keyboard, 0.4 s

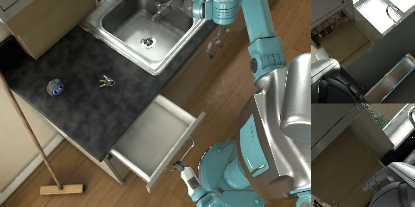R -12 624 615, -94 16 -30, -26 22 94, 63, tips 15 -9 124, 16 95 126, 6 43 74. L 104 1138 235, -40 72 57, 42 70 -58, 2, tips 16 -39 123, 16 -60 125, 1 -52 124. Camera 1931, 0 91 42, 100 0 0

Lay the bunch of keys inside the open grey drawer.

R> a29 f54 w16 i10 q11 l1 x19 thumb 0 6 0 index 0 -8 -9 L> x2 thumb -1 0 0 middle 0 1 -1
